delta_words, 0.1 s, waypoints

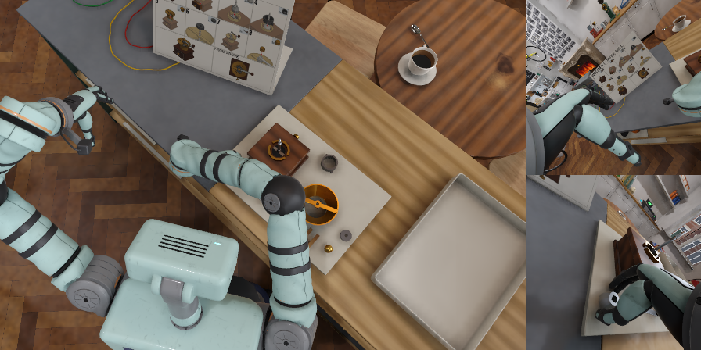R -98 1049 364, 0 100 0, 95 0 30, 40, tips 13 13 104, 17 66 105, 3 66 105. L -330 702 339, 0 100 0, -21 0 -98, 81, tips 13 10 103, 18 -89 104, 3 -90 105. Base. Camera 1073, 0 95 30, 100 0 0

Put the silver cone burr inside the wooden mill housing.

R away 1 tipaway 0 open 1t500499500m500500500 L away 1 B500500500
